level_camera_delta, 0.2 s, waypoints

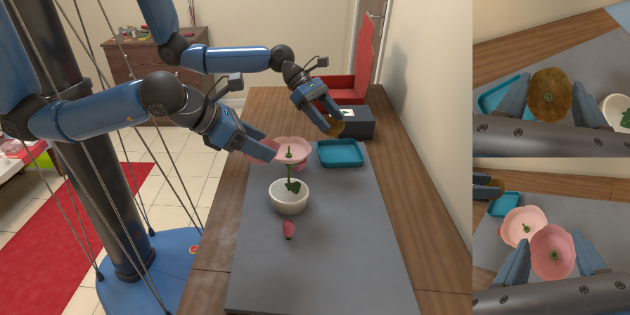R 21 348 531, 74 65 17, 23 0 -97, 59. L 217 427 744, 53 63 -56, -73 0 -69, 58. Base. Camera 599, -5 57 82, 100 9 0

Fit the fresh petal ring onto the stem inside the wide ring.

R500501500500500500497 L525533526501487501497 B500500500
